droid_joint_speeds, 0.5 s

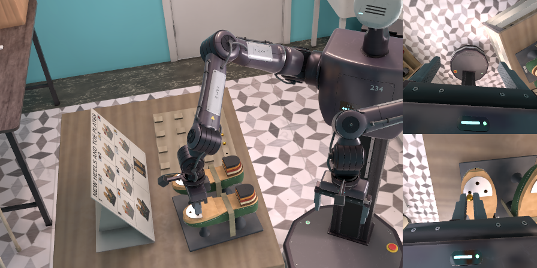R joints -49 142 24 83 -56 35 -3, 551 -378 989, 0 0 -100, -75 -66 0, 12. L joints 130 9 -118 84 -75 41 160, 510 34 1109, 0 0 -100, 0 -100 0, 110. Torso joints 730. Base. Camera 1447 171 2241, -64 -36 -67, -43 90 -8

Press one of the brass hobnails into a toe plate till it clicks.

[-0.05, -0.01, 0.00, 0.00, 0.05, -0.04, 0.02, 1.00, 0.00, 0.00, 0.00, 0.00, 0.00, 0.00, 0.00, 0.00, 0.000, 0.000, 0.000, 0.000]
